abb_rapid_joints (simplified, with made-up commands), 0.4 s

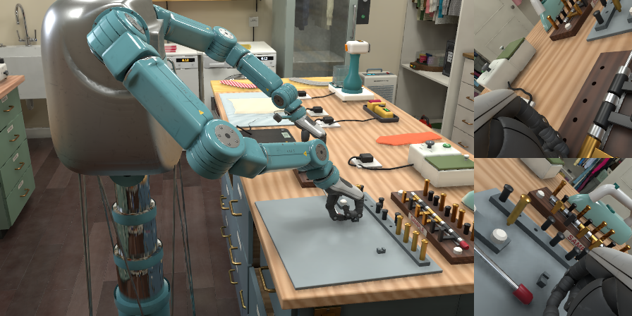R joints 43 31 -62 74 24 -49 49, 551 -217 20, 0 0 -100, 100 2 0, 0, tips 18 40 106, 20 51 107, 6 44 73. L joints 71 32 -107 64 -114 21 -154, 572 201 34, 0 -1 -100, -90 43 -1, 0, tips 14 -42 124, 21 -51 125, 4 -50 125. Torso joints 468. Base. Camera 172 -1263 632, 9 92 -37, 99 -10 0
T_ROB_R: MoveAbsJ [43.0,31.4,-62.5,74.0,24.0,-49.3,48.8], v10, fine, tool0;
T_ROB_R: g_MoveTo 0.0;
T_ROB_R: Set_thumb [18.0,39.5,105.7];
T_ROB_R: Set_index [19.6,51.2,107.4];
T_ROB_R: Set_middle [6.2,43.5,72.7];
T_ROB_L: MoveAbsJ [70.5,31.9,-107.0,64.0,-113.9,20.9,-153.5], v10, fine, tool0;
T_ROB_L: g_MoveTo 0.0;
T_ROB_L: Set_thumb [14.3,-42.1,123.7];
T_ROB_L: Set_index [20.9,-51.0,125.2];
T_ROB_L: Set_middle [4.4,-49.9,124.5];
Set_torso [468.2];
Set_base [0.0,0.0,0.0];

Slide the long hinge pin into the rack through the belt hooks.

T_ROB_R: MoveAbsJ [42.6,30.1,-62.6,71.2,23.3,-47.5,48.6], v40, fine, tool0;
T_ROB_R: g_MoveTo 0.4;
T_ROB_R: Set_thumb [18.0,41.5,104.7];
T_ROB_R: Set_index [19.6,49.2,106.4];
T_ROB_R: Set_middle [6.2,43.2,68.6];
T_ROB_L: MoveAbsJ [69.7,31.2,-107.4,62.5,-113.1,20.3,-154.4], v20, fine, tool0;
T_ROB_L: Set_thumb [15.5,-46.6,122.4];
T_ROB_L: Set_index [20.4,-46.5,123.5];
T_ROB_L: Set_middle [4.5,-48.7,123.9];
Set_base [-0.1,0.1,0.0];
